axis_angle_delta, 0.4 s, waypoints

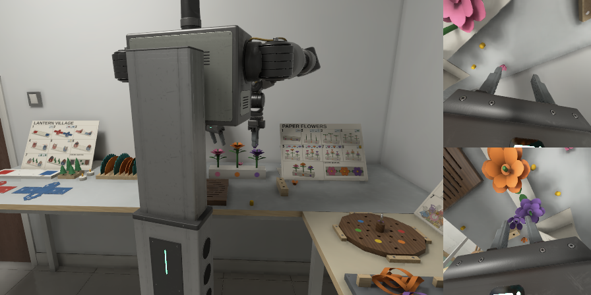R 485 -123 188, 0 0 -100, 100 -5 0, 34. L 593 104 155, 29 -17 -94, 50 87 0, 62. Base. Camera -741 -369 474, 92 32 -24, 32 -95 -1

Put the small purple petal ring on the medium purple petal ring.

right position: 2.5 0.6 0.6; rotation: 0.13 -0.97 0.20 0.4; gripper: 3.2
left position: 0.0 0.3 -0.1; rotation: -0.02 -0.60 0.80 0.6
base: 0.0 0.0 0.0
